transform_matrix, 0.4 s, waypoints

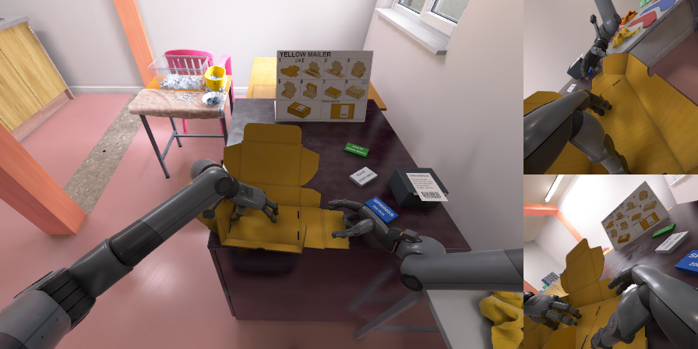R 502 -211 908, 10 96 -25, 99 -10 -1, 80, tips 17 -2 124, 28 95 125, 6 95 125, -13 40 67. L 529 22 875, 8 -4 -100, -4 100 -4, 96, tips 16 18 119, 29 -106 123, 6 -107 125, -13 -40 67. Base. Head 0 46. Camera 129 1 1476, 70 0 -72, 0 -100 0
right matrix: 0.032 0.995 0.098 0.502 0.251 -0.103 0.962 -0.211 0.967 -0.006 -0.253 0.908; gripper: 0.080; thumb: 0.017 -0.002 0.124; index: 0.028 0.095 0.125; middle: 0.006 0.095 0.125; ring: -0.013 0.040 0.067
left matrix: -0.996 -0.036 0.077 0.529 -0.039 0.998 -0.041 0.022 -0.076 -0.044 -0.996 0.875; gripper: 0.096; thumb: 0.016 0.018 0.119; index: 0.029 -0.106 0.123; middle: 0.006 -0.107 0.125; ring: -0.013 -0.040 0.067
base: 0.000 0.000 0.000
head: 0.000 0.801

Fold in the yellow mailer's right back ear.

right matrix: 0.244 0.969 0.043 0.534 0.231 -0.101 0.968 -0.214 0.942 -0.226 -0.249 0.912; gripper: 0.096; thumb: 0.016 -0.013 0.122; index: 0.029 0.105 0.124; middle: 0.006 0.107 0.125
left matrix: -0.997 -0.031 0.068 0.530 -0.033 0.999 -0.023 0.023 -0.067 -0.025 -0.997 0.869; thumb: 0.017 0.018 0.119; middle: 0.006 -0.108 0.125
base: 0.000 0.000 -0.001
